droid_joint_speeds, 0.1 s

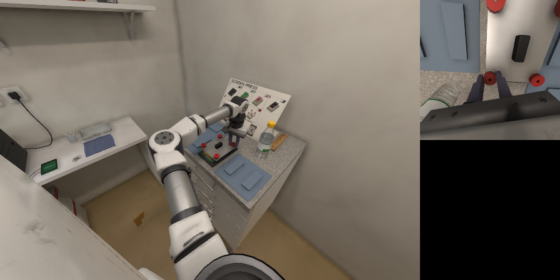R joints -59 96 90 81 84 91 162, 801 189 62, 1 0 -100, 6 100 0, 26. Torso joints 624. Base. Camera 245 40 556, 68 36 -64, 46 -89 0

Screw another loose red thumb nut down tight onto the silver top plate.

[-0.03, 0.02, 0.02, 0.01, -0.07, -0.07, -1.59, 0.62, 0.000, 0.000, 0.000, 0.00]
